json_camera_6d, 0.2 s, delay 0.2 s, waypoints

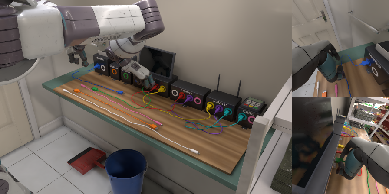R 5 -53 1418, 26 71 66, 72 31 -62, 4, tips 24 39 133, 27 72 136, 9 56 79. L -376 -184 1534, 14 70 70, 84 28 -45, 13, tips 24 -35 133, 26 -82 135, 9 -54 93. Base. Camera 730, 0 -86 -51
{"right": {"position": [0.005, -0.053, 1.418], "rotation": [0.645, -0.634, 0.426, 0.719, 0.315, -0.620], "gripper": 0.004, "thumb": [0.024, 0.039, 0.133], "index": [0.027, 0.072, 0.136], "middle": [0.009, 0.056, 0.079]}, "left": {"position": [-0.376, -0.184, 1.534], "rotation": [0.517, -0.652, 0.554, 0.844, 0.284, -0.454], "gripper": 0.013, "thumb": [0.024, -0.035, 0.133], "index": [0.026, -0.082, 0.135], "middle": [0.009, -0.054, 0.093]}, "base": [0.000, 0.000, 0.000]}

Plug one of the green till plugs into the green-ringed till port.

{"right": {"position": [0.013, -0.058, 1.428], "rotation": [0.638, -0.638, 0.431, 0.726, 0.312, -0.613], "gripper": 0.000, "thumb": [0.029, 0.064, 0.120], "index": [0.033, 0.047, 0.119], "middle": [0.009, 0.055, 0.077]}, "left": {"position": [-0.376, -0.183, 1.535], "rotation": [0.519, -0.652, 0.553, 0.844, 0.289, -0.451], "gripper": 0.013, "thumb": [0.024, -0.034, 0.133], "index": [0.026, -0.082, 0.136], "middle": [0.009, -0.054, 0.093]}, "base": [0.000, 0.000, 0.000]}
